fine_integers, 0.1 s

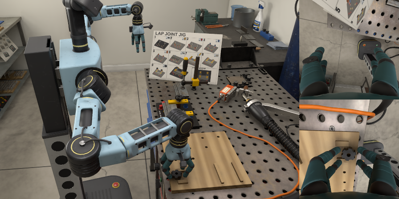R 314 -443 52, 0 0 -100, -99 14 0, 38, tips 18 -27 131, 19 27 131, -19 27 131, -19 -27 131. L 387 417 207, 0 0 -100, 0 -100 0, 112, tips 19 66 131, 19 -66 131, -19 -66 131, -19 66 131. Base. Camera 47 -1071 777, 22 82 -53, 96 -27 -1
31431,-44286,5235,20608,-23705,-42,3838,1848,-2745,13141,1857,2713,13097,-1857,2725,13141,-1857,-2682,13122,38678,41695,20749,31406,1,-29,11170,1855,6607,13106,1857,-6614,13101,-1857,-6614,13101,-1857,6609,13103,0,0,0

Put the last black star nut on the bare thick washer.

31428,-44276,4090,20576,-23670,12,2931,1848,-2045,13141,1857,2113,13097,-1857,2025,13141,-1857,-2082,13122,38681,41695,20750,31407,1,-15,11170,1856,6607,13106,1857,-6614,13101,-1857,-6614,13101,-1857,6609,13103,-11,-1,-1
